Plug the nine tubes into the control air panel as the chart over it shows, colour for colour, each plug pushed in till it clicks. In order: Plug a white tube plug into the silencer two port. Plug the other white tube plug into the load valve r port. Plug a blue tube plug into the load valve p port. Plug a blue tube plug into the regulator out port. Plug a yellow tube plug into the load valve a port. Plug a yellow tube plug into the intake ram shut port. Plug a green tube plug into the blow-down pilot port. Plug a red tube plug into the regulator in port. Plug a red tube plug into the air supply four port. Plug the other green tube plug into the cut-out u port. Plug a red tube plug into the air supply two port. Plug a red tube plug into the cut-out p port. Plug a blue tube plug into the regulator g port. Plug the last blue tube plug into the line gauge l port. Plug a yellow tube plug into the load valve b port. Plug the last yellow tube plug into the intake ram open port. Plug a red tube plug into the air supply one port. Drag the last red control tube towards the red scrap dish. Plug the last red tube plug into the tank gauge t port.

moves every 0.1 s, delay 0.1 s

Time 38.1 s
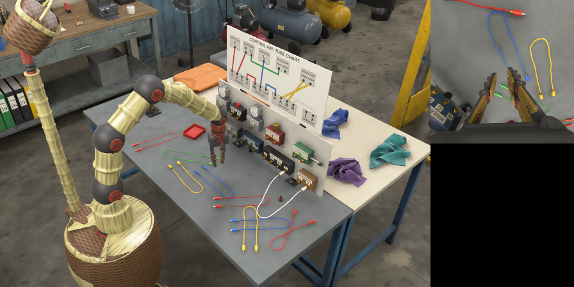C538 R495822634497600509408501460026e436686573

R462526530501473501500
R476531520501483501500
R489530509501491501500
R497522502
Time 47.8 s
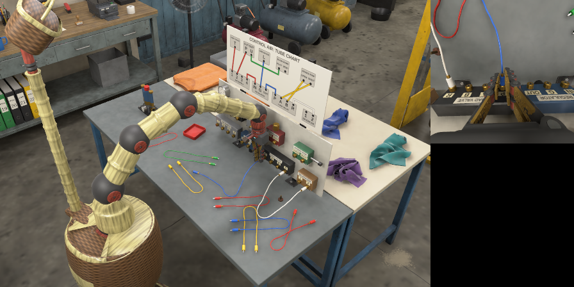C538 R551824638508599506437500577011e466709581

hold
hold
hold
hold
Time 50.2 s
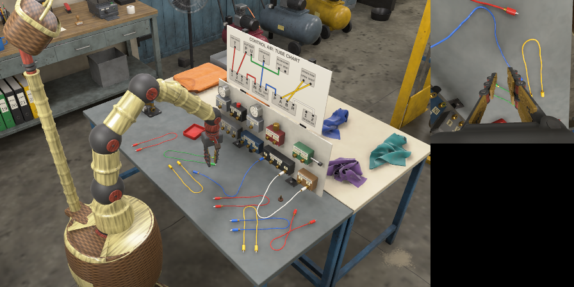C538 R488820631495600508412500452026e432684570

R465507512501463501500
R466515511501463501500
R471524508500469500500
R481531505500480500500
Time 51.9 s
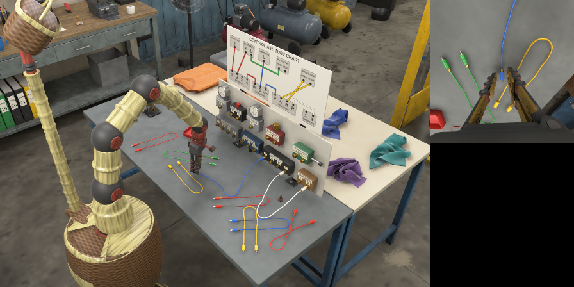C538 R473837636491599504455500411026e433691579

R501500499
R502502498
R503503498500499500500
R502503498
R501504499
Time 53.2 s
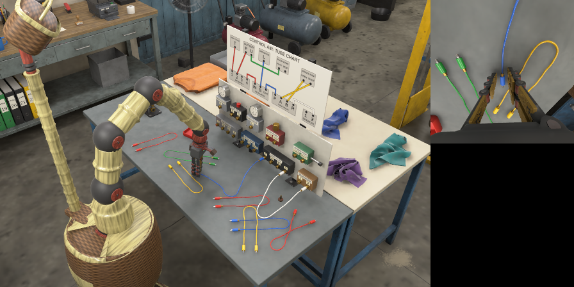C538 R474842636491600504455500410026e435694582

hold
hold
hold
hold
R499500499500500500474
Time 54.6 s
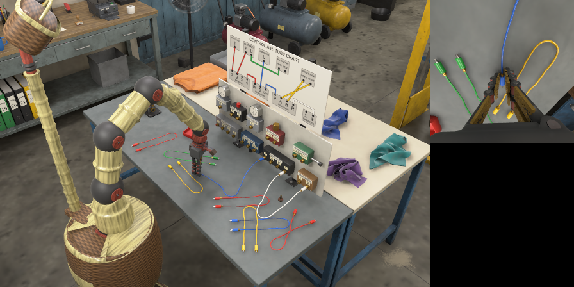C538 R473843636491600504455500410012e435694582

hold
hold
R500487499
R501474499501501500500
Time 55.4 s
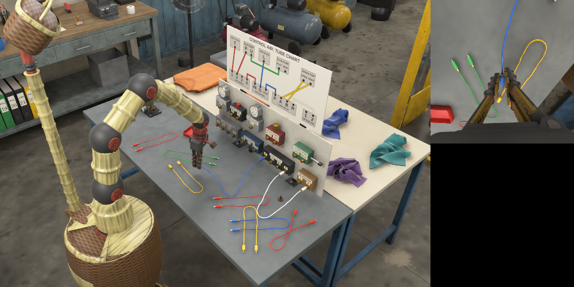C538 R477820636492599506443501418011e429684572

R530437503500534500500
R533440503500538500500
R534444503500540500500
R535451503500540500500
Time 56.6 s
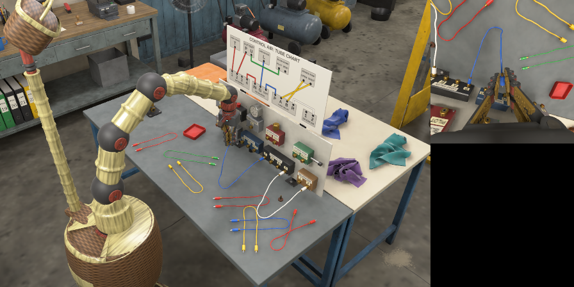C538 R519805641505600508418500557011e445690576

R535543512501521499500
R529533515501513499500
R520521513
R512511509
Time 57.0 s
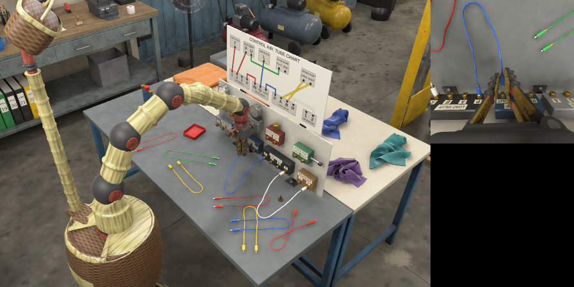C538 R533822647507600506437499577011e456703584

R505503505500500498500
R501500501500500499500
hold
R499499500
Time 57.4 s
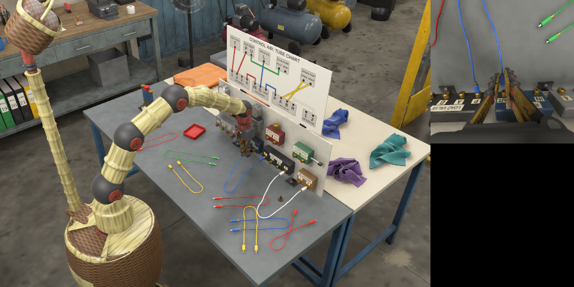C538 R535824648508599506437500578011e458705585

hold
hold
R498498500
hold
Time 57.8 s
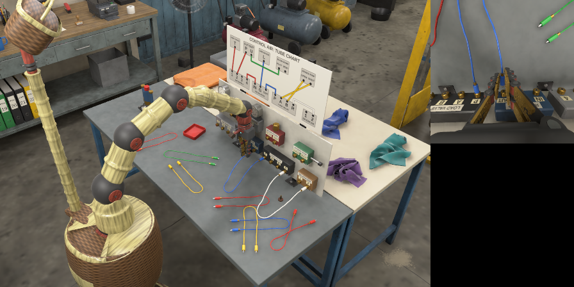C538 R535824648508599507437500577011e458705585

R498498500
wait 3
R500498500
R501497502
R503497503
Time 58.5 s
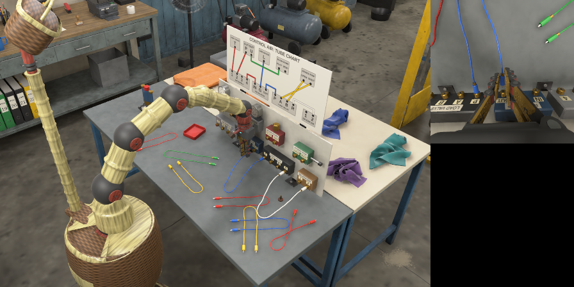C538 R535824649508599507437500577011e458705585

R504498503
R504499503
R503498503
R503497504
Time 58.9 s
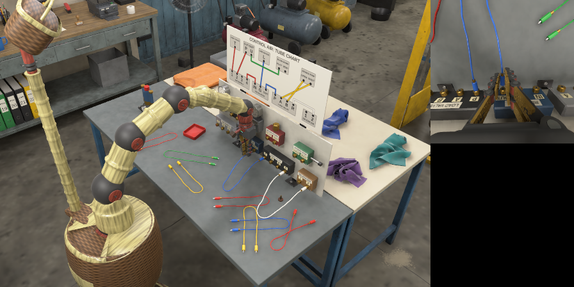C538 R537824650508599506437500577011e459707586

R504497503
R504498503
R505497504
R506497505
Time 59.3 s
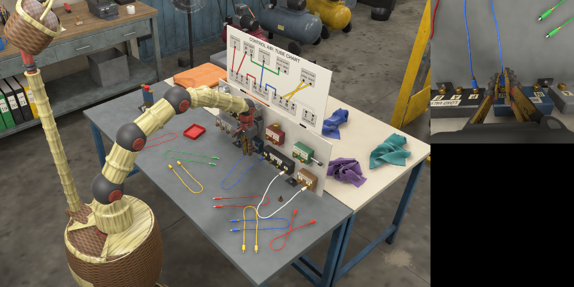C538 R538824652507600506437500577011e460709588

R507497506
hold
R505497504
hold
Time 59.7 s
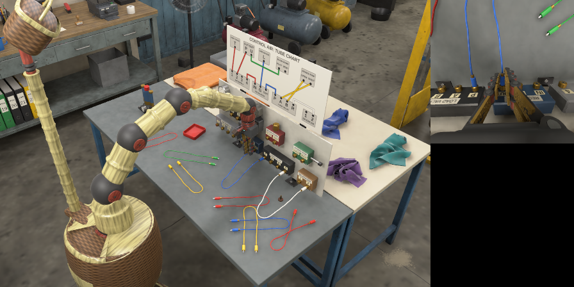C538 R540824653507600506437500577011e461710588

hold
R501497501
R499497499
hold
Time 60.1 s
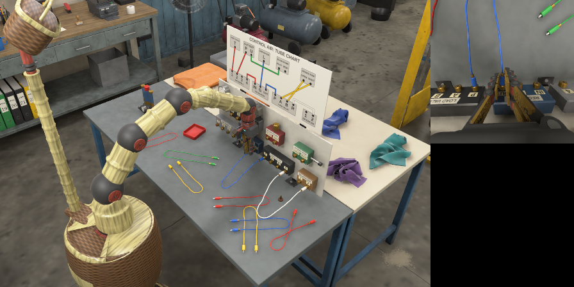C538 R539824653507600506437500577011e461709588

R499497499
hold
R499497499
R499497499500500499515
hold
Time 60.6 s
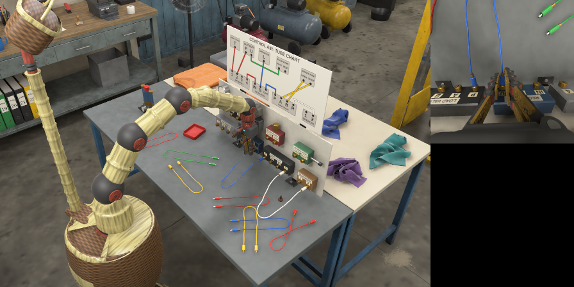C538 R539824652508599506437500577011e460709588

hold
hold
hold
hold
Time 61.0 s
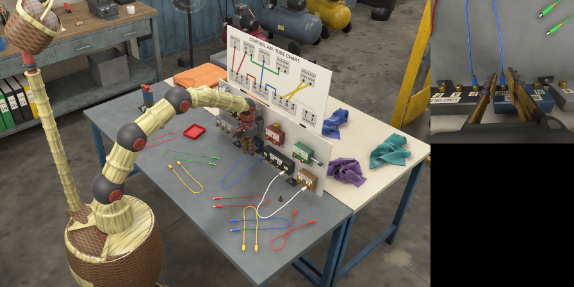C538 R539823652508599506437500577026e460708588

R498498499
R492492494
R484485487
R470480476
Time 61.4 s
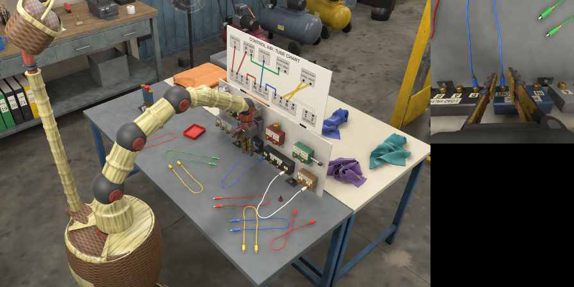C538 R537821650508599506437501577026e457705586

R458480467500499500500
R447485464500496501500
R442491469500490501500
R436499484499480501500
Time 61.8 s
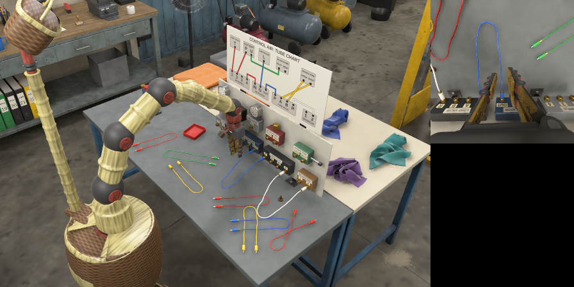C538 R517815637509599508432500573026e443690575

R434502499499470501500
R435505511499464501500
R437506516499461501500
R439506519499460501500
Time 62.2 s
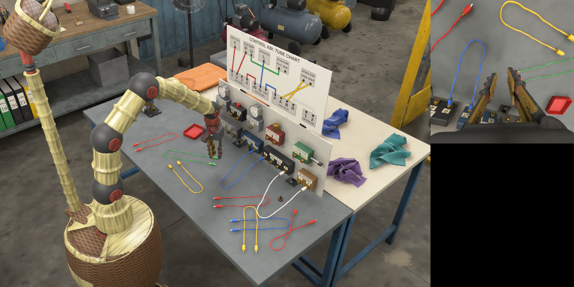C538 R491817640505599510406501535026e430684573

R439506519500460501500
R439506520500460501500
R440507520500460501500
R442513519500461502500
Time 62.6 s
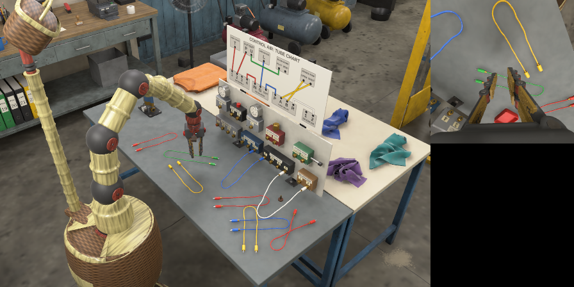C538 R466820648499600510402501479026e422683575

R446521517500464502500
R460530512500474501500
R476534507500484501500
R490529503501493501500
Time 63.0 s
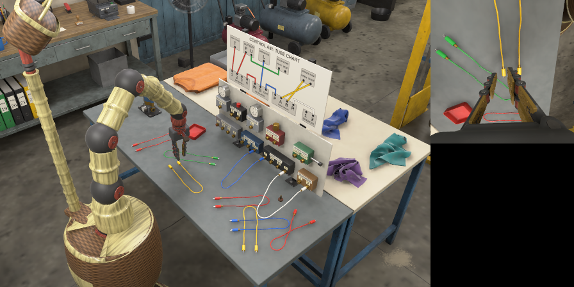C538 R449832653495600508417500444026e419687583

R498520500
R500509499
hold
hold
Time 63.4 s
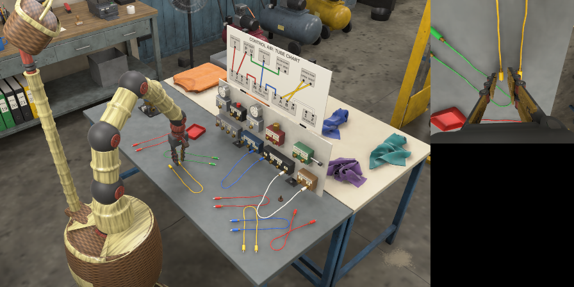C538 R449838654494599508418500443026e420690586

hold
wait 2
R501498498
R502498498
hold
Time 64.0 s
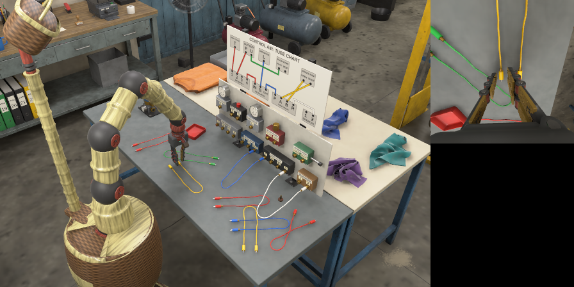C538 R449838653494599509418500443026e421690586

hold
hold
R501499498
R502501498
R503503498
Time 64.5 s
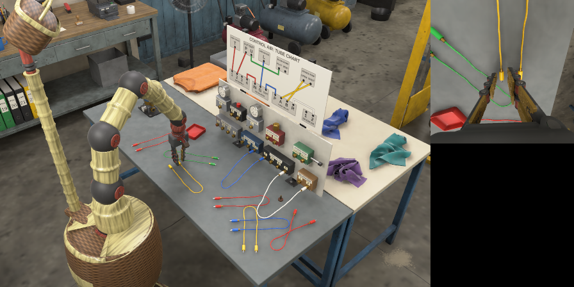C538 R449838653494599509418500443026e421690586

R503504498500501500500
R501504498
R500504498
R500505498
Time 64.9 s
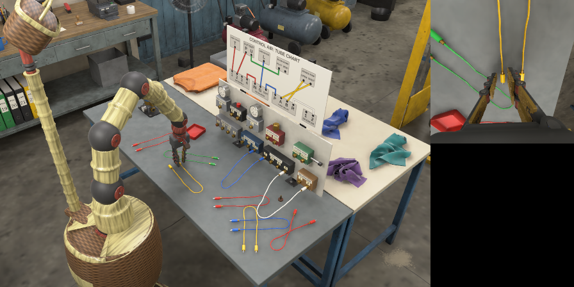C538 R450840653494599509418500443026e422691587

R500505499
R500505499
R500503499
R500501498
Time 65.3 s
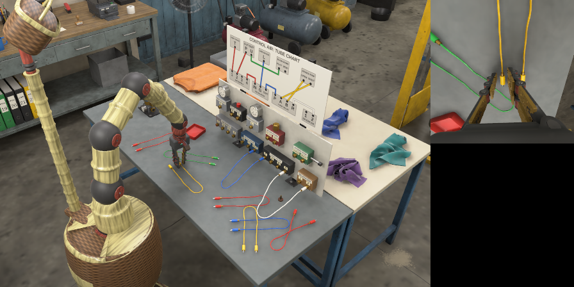C538 R450842653494599508418500443026e422692588

R500498498
hold
hold
hold
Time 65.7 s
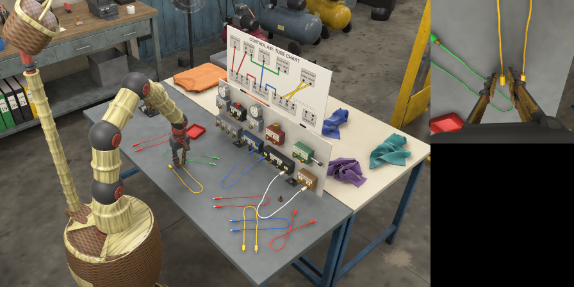C538 R450842653494599508418500443026e422692588

hold
hold
R500499499500500500474
R500500499
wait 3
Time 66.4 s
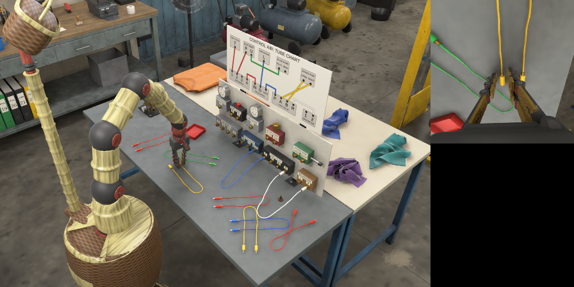C538 R450842653494600508418500443020e422693588

hold
hold
hold
R501488499
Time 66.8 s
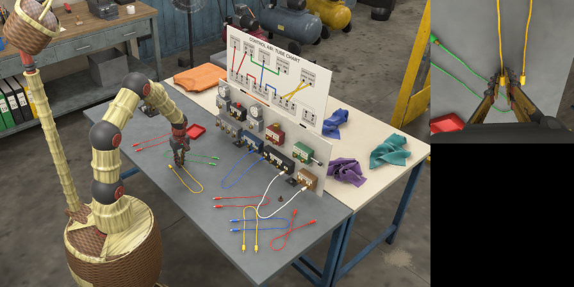C538 R450843653494599508418500443011e422693588

R502476498500501500500
R510459497500505500500
R520449494500510500500
R532444493500516500500
